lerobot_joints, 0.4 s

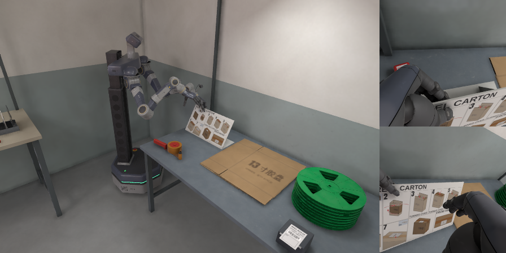R joints 54 64 -51 100 52 -88 26, 550 -269 302, 9 14 -99, 100 0 9, 96, tips 15 -12 123, 21 106 124, 4 106 125, -13 107 122, -28 104 102. L joints -34 53 6 56 -13 -70 99, 658 -132 195, 29 -72 -63, -63 -64 44, 0, tips 15 -37 125, 21 -52 126, 4 -52 126, -13 -51 122, -28 -52 109. Torso joints 524. Base. Camera 603 -1958 996, -3 89 -46, 100 5 2
{"right_j1.pos": 54.0, "right_j2.pos": 63.6, "right_j3.pos": -51.3, "right_j4.pos": 100.2, "right_j5.pos": 51.9, "right_j6.pos": -87.6, "right_j7.pos": 25.7, "right_grip.pos": 100, "right_thumb_x.pos": 15.0, "right_thumb_y.pos": -12.0, "right_thumb_z.pos": 123.1, "right_index_x.pos": 21.1, "right_index_y.pos": 105.7, "right_index_z.pos": 124.2, "right_middle_x.pos": 4.0, "right_middle_y.pos": 106.3, "right_middle_z.pos": 125.3, "right_ring_x.pos": -12.5, "right_ring_y.pos": 106.7, "right_ring_z.pos": 121.6, "right_little_x.pos": -28.1, "right_little_y.pos": 104.4, "right_little_z.pos": 102.2, "left_j1.pos": -33.8, "left_j2.pos": 53.3, "left_j3.pos": 5.9, "left_j4.pos": 56.2, "left_j5.pos": -12.7, "left_j6.pos": -69.8, "left_j7.pos": 98.8, "left_grip.pos": 0, "left_thumb_x.pos": 15.0, "left_thumb_y.pos": -37.4, "left_thumb_z.pos": 124.8, "left_index_x.pos": 21.1, "left_index_y.pos": -52.5, "left_index_z.pos": 126.1, "left_middle_x.pos": 3.9, "left_middle_y.pos": -52.3, "left_middle_z.pos": 125.7, "left_ring_x.pos": -12.6, "left_ring_y.pos": -51.2, "left_ring_z.pos": 122.2, "left_little_x.pos": -27.6, "left_little_y.pos": -52.4, "left_little_z.pos": 109.0, "t1.pos": 523.8, "forward.pos": 0.0, "left.pos": 0.0, "turn_left.pos": 0.0}

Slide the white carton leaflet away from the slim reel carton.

{"right_j1.pos": 54.0, "right_j2.pos": 63.6, "right_j3.pos": -51.3, "right_j4.pos": 100.3, "right_j5.pos": 51.9, "right_j6.pos": -87.6, "right_j7.pos": 25.8, "right_grip.pos": 100, "right_thumb_x.pos": 14.9, "right_thumb_y.pos": -12.0, "right_thumb_z.pos": 123.1, "right_index_x.pos": 21.1, "right_index_y.pos": 105.6, "right_index_z.pos": 124.3, "right_middle_x.pos": 3.9, "right_middle_y.pos": 106.3, "right_middle_z.pos": 125.3, "right_ring_x.pos": -12.6, "right_ring_y.pos": 106.7, "right_ring_z.pos": 121.6, "right_little_x.pos": -28.2, "right_little_y.pos": 104.3, "right_little_z.pos": 102.2, "left_j1.pos": -33.8, "left_j2.pos": 52.2, "left_j3.pos": 6.0, "left_j4.pos": 58.3, "left_j5.pos": -12.5, "left_j6.pos": -70.6, "left_j7.pos": 98.4, "left_grip.pos": 0, "left_thumb_x.pos": 17.0, "left_thumb_y.pos": -57.4, "left_thumb_z.pos": 115.8, "left_index_x.pos": 20.2, "left_index_y.pos": -41.5, "left_index_z.pos": 121.1, "left_middle_x.pos": 3.9, "left_middle_y.pos": -48.3, "left_middle_z.pos": 122.7, "left_ring_x.pos": -11.9, "left_ring_y.pos": -45.5, "left_ring_z.pos": 120.7, "left_little_x.pos": -27.8, "left_little_y.pos": -48.5, "left_little_z.pos": 109.1, "t1.pos": 523.8, "forward.pos": 0.0, "left.pos": 0.0, "turn_left.pos": 0.0}
